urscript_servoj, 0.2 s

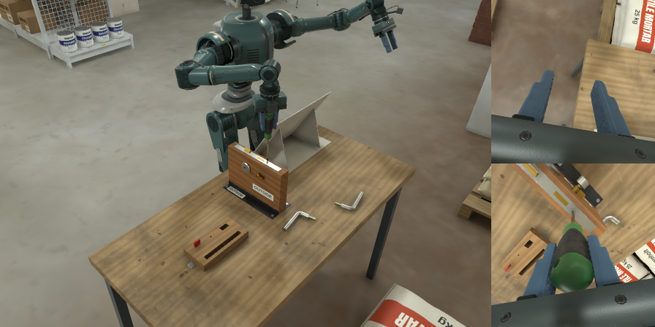R joints 106 60 -93 90 -83 100 -117, 482 -357 368, 1 0 -100, 53 85 0, 33. L joints 88 64 -57 97 -105 91 28, 544 380 466, 57 0 -82, 1 -100 0, 43. Torso joints 498. Base. Camera 1282 -1297 1131, -56 57 -60, 72 70 0
servoj([1.8443, 1.0479, -1.6236, 1.5695, -1.4430, 1.7476, -2.0504]) # right
rq_move(179) # right
servoj([1.5432, 1.1234, -0.9965, 1.6845, -1.8337, 1.5905, 0.4904]) # left
rq_move(155) # left
set_torso([0.498])
set_base([0.000, 0.000, 0.0000])

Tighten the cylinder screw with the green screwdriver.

servoj([1.8325, 1.0512, -1.6259, 1.5732, -1.4467, 1.7362, -2.0552]) # right
rq_move(254) # right
set_base([0.000, 0.000, -0.0001])
